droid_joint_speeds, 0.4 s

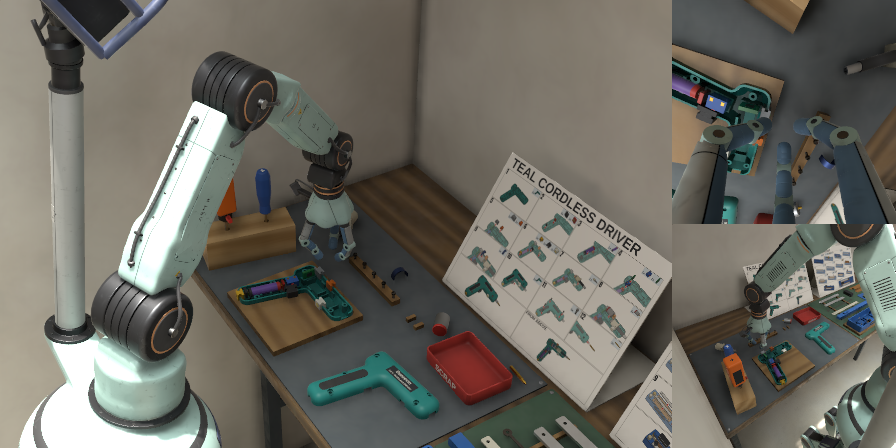R joints -24 23 107 -5 39 39, 424 195 68, 3 2 -100, 98 -20 3, 28, tips 0 -24 146, 18 10 146, -18 10 147. Torso joints 256. Base. Camera -339 -1124 1263, 41 69 -59, 86 -51 0

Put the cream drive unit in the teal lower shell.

[-0.16, 0.53, -1.04, -0.01, 0.58, 0.51, 0.80, 0.000, 0.000, 0.000, 0.000, 0.000, 0.000, 0.000, 0.000, 0.000, 0.000, 0.000, 0.000, 0.000]
